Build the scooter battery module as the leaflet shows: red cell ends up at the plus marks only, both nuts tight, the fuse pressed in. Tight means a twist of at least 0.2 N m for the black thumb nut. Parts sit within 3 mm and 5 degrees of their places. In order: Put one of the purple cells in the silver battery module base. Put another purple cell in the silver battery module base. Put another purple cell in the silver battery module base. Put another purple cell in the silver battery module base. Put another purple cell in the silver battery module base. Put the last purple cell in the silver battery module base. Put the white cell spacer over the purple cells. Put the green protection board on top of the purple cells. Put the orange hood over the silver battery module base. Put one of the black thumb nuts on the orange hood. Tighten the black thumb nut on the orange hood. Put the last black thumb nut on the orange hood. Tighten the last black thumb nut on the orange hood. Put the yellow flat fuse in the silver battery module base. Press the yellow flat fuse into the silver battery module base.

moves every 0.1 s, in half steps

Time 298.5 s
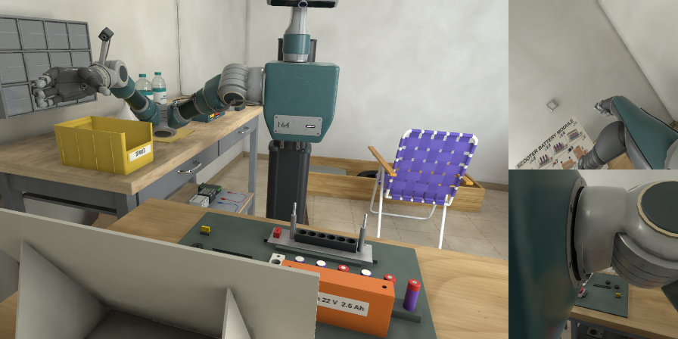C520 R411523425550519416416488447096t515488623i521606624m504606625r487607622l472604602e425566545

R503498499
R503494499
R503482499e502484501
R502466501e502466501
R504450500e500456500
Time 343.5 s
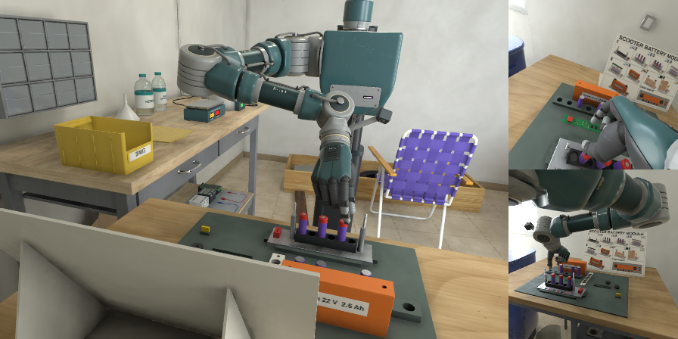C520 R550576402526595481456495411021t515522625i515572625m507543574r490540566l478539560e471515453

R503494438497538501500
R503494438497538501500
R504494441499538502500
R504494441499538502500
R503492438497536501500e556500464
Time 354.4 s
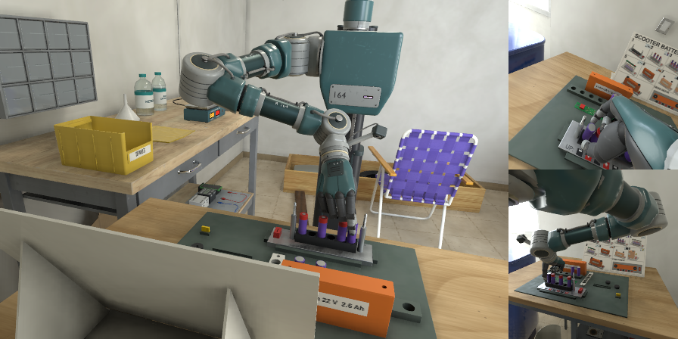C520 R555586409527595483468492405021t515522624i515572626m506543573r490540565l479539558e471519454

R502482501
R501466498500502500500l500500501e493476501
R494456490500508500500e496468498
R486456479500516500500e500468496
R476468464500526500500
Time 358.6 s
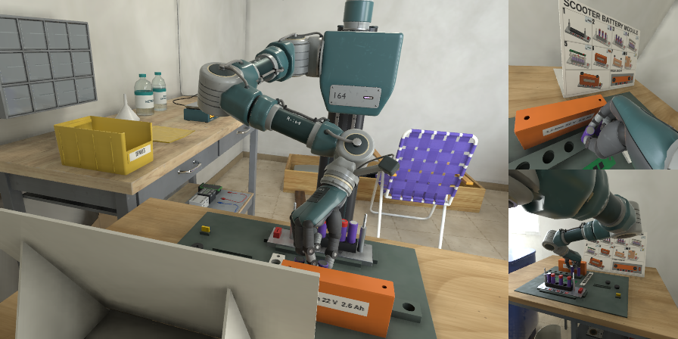C520 R532589377509594468411493455006t515531624i516558626m506544572r490540564l479539557e483523445

Rt502519494i503483493m500500497r500500497l501501498
Rm500500497l501501498
Rm500500497r500500497l500500498
Rt502518494m500500497r499500497l500500498
hold
R502488501i503483494m500500497r500501497l500501498
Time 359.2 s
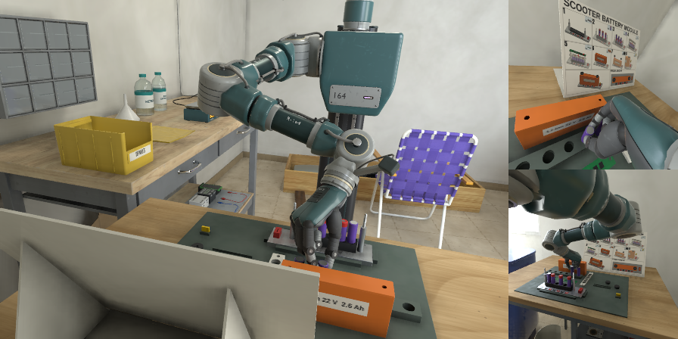C520 R532589377509594468411493455005t515531624i516558625m506544567r490540559l479540553e483523445

R502472501e500478496
R504458509499496502500e490472502
R511450522499488502500m500501498r499501499l500501499e482472508
R514454537499478502500e470472518
R519460549499468502500
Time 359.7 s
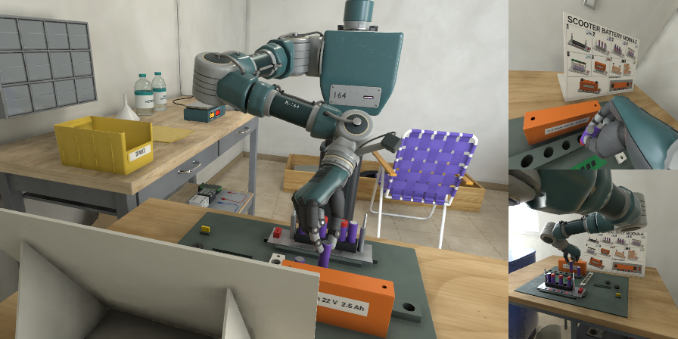C520 R533579380511594468415492448006t515531624i516558626m506545564r490542557l478541551e479517446

R521470554499464502500i503482493m500500499r500501499
R523472555499464502500
R524474558499464502500e465478531
R524472558499462502500e463474535
R522472557499462502500e468474535
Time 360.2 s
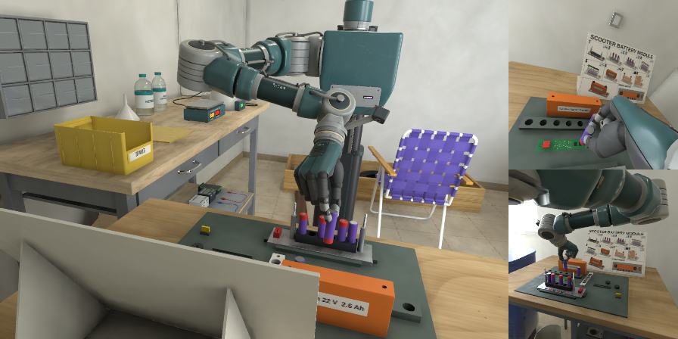C520 R538572394518594471434490426006t515531624i516558626m507545563r490542556l478542551e469511454

R523472555499462502500
R523474555499464502500
R523472555500464500500
R520486547500468500500
R514510533500478500500e484500521
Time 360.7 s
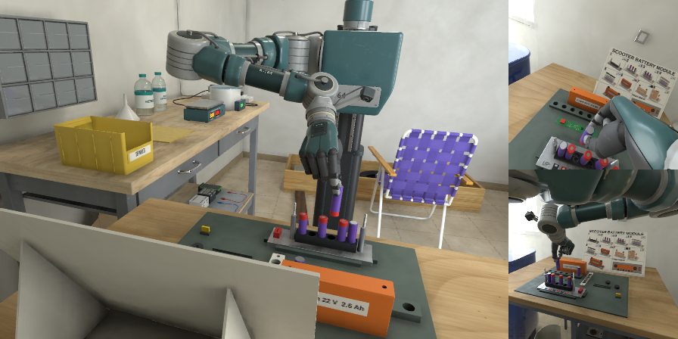C520 R544565408526594477462488408006t515531624i516558626m507545563r490542556l478542551e462507463

R508522518500488500500
hold
R504502502
hold
hold
R503522504495500504500
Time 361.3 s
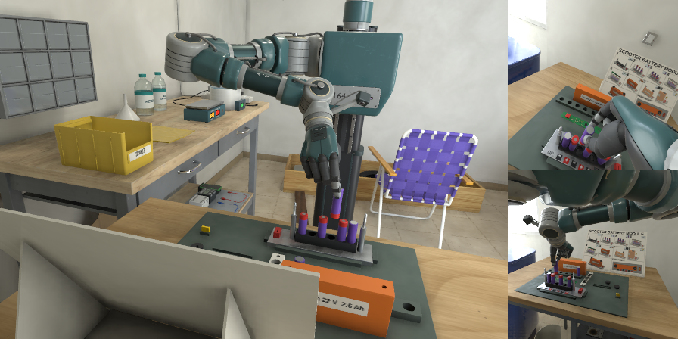C520 R545568411527594479469488406006t515531624i516558626m507545563r490542556l478542551e461508464

R502544505489500508500
R504556509485500508500
R507550513483500507500e509550496
R507536513486500504500e506532497
R503518506e504516500
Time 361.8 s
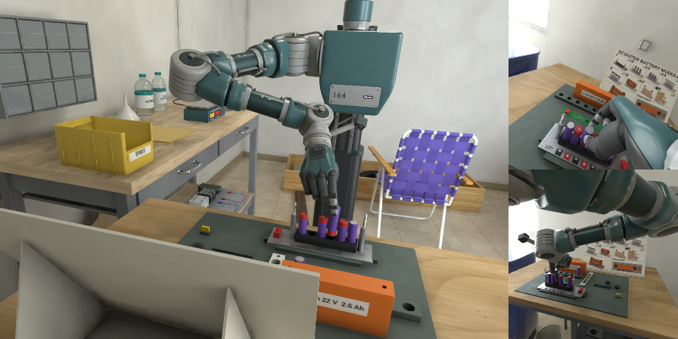C520 R545580413522592468470476408006t515531624i516558626m507545563r490542556l478542551e463519462

R504510502
R504506502
R504504505
R505500507502500501500
R503500506505500498500
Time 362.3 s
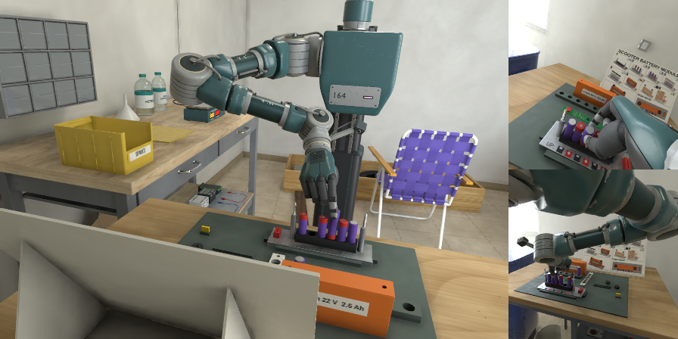C520 R545582414522592468470475408006t515531624i516558626m507545563r490542556l478542551e464520462

R502500501511500497500
R499500493516500495500
R498502487522500493500
R497504485524500493500
R496504486523500492500e494470503
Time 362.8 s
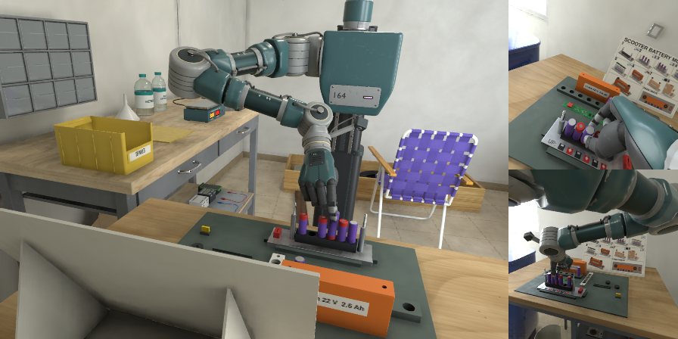C520 R545582412527595482469491405006t515531624i516558626m507545563r490542556l478542551e463516463

R499502493514500496500
hold
hold
R502498501500500500500
Rt504518494
R502500501
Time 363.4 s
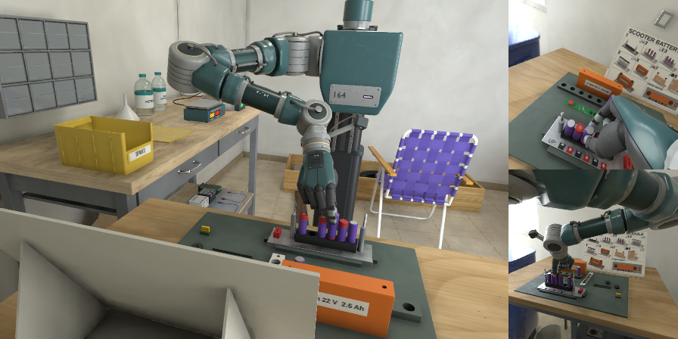C520 R544583411529595488469498405006t515531624i516558626m507545563r490542556l478542551e463513463

R502506501
R502512501
R504516502
R504516502
hold
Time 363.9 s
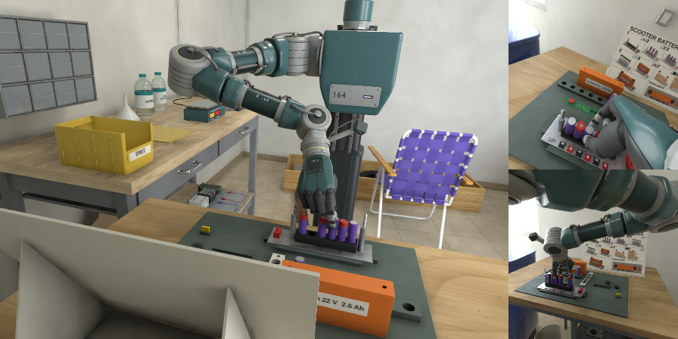C520 R544585411528595488469497405006t516531624i516558626m507545563r490542556l478542551e463516463

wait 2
Rt501513496i502487495
Rt501505499i501495499
Rt500499500i500501500
Rt500499500i500501500
Rt500498500i500501500
Rt500498500i499502500
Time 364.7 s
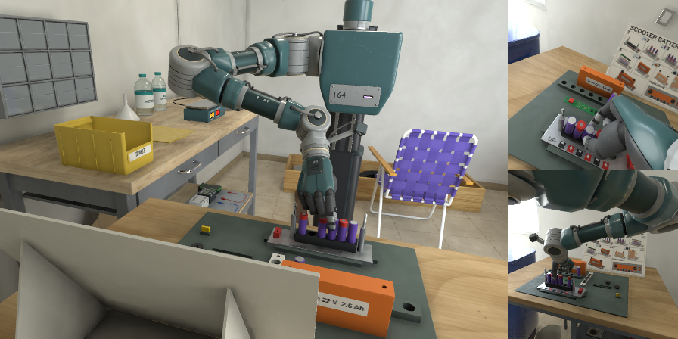C520 R544586411529595488469498405009t516529624i516561626m507545563r490542556l478542551e463516463

Rt500494500i499507500m500500502r500499501l500499501
Rt500491500i499512499m500501504r500497503l500499504
Rt500494500i500509499m500499504r500498506l500499503
Rt500498500m500498507l501499506
Rm500500505r500500503
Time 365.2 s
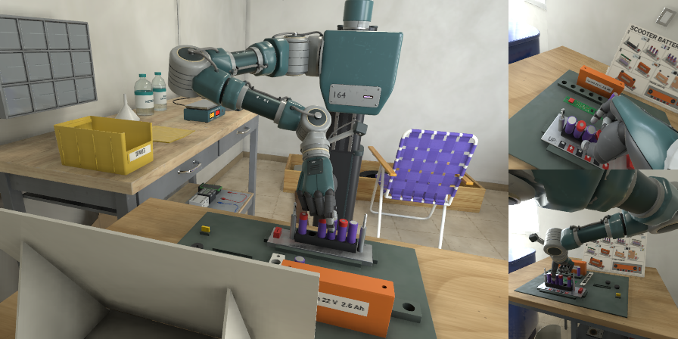C520 R544586411529595488469498405021t515522624i515572625m507544569r490540562l478540556e463516463

Rm500500506r500500502l501499504
Rm500500504r500500502l500500502
Rm500500502r500500502l500500501
R502496501m500499501r500500502l500500501
R502482501r500500502
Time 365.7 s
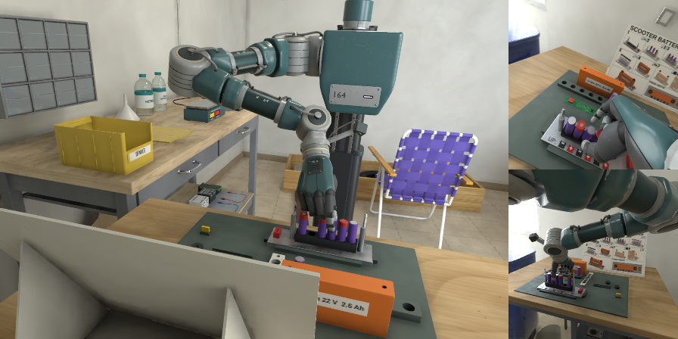C520 R544586411529595488469498405021t516522624i515572625m507544574r490540565l478539559e463516463

R502466501
R498456495500508500500e499470497
R493456487501516503500
R490468476503524504500
R484484471504532505500
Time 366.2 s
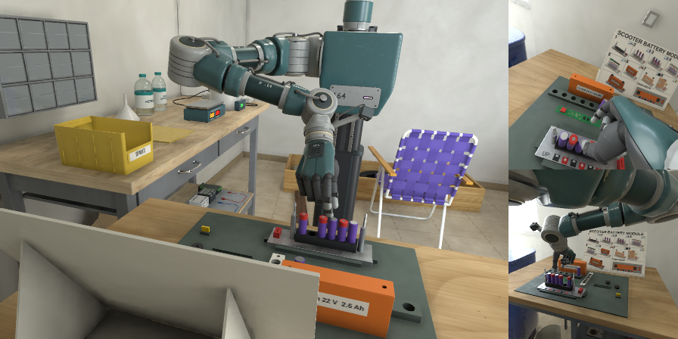C520 R542576407526596486457498410021t516522624i515572625m507543574r490540566l479539560e464510461

R481494467503536506500
R479496466503536506500e525496470
R479496466503536506500e528494469
R481494467503536506500e524496472
R481496467505536507500e527500471
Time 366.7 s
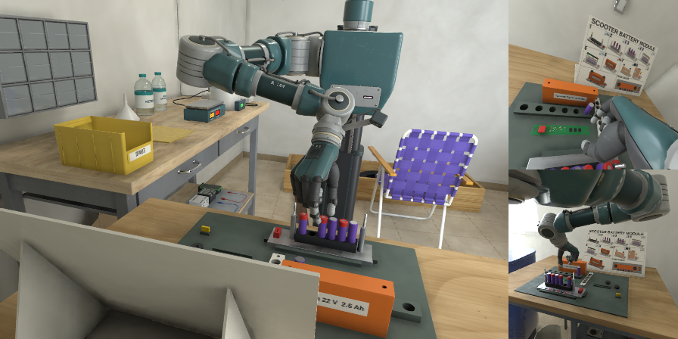C520 R536575398516597483430498429021t516522624i515572625m507543574r490540566l479539560e470509453

R479494466503536506500e531500471
R479494466503536506500
R481494467503536506500
R481496467503536506500
R481496467503536506500
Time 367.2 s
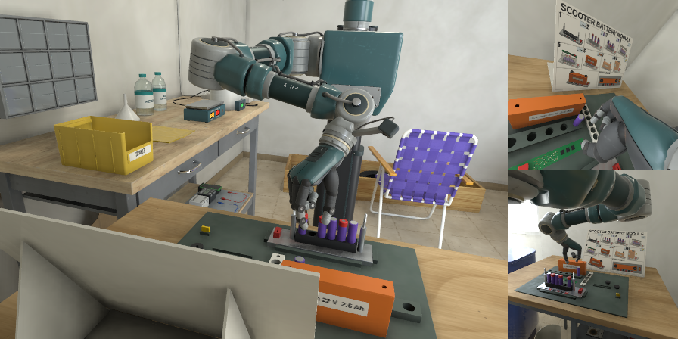C520 R530574390506598483412497452021t516522624i515572625m507543574r490540566l479539560e478510446

R479496466503536506500
R479496466503536506500e536500474
R481494467503536506500
R483496468503532506500
R487516477503524504500
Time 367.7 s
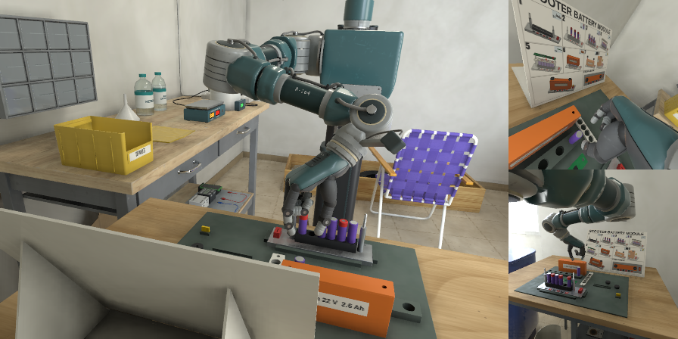C520 R524574380495599487402493484021t516522624i515572625m507543574r490540566l479539560e487511440

R493532487501514503500
R499526497
R502508501
hold
hold
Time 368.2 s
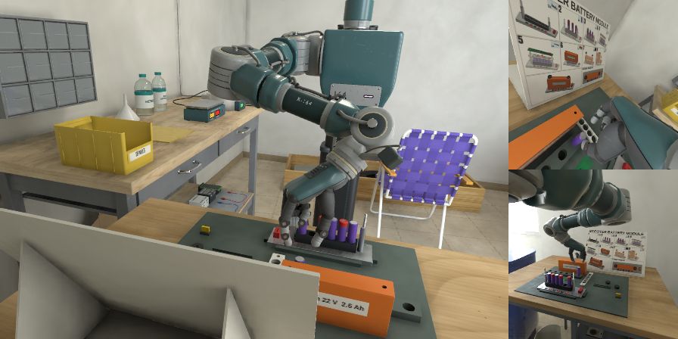C520 R523578379494599487401492488021t516522624i515572625m507543574r490540566l479539560e489514439

R502522501
R500544500
R502554501e507526499
R502542501e508518498
R503526504
